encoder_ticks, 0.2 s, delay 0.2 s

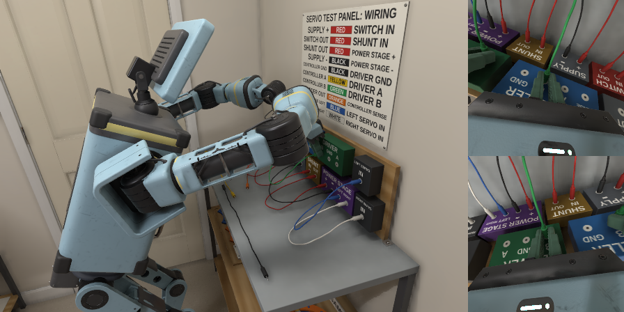R joints 137 27 -101 87 -95 79 -113, 628 -145 174, 41 -5 -91, 12 99 0, 10. L joints 129 11 -92 72 -92 70 -121, 640 -19 174, 39 -25 -89, 11 97 -23, 11. Torso joints 406. Base. Camera 49 -897 594, 31 86 -41, 93 -37 -7
3602,2360,893,3035,971,2944,757,10,3515,2174,1003,2865,1003,2845,670,11,406,0,0,2048

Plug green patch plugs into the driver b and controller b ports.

3605,2366,892,3055,953,2936,774,20,3517,2183,1003,2883,992,2835,682,26,406,0,0,2048
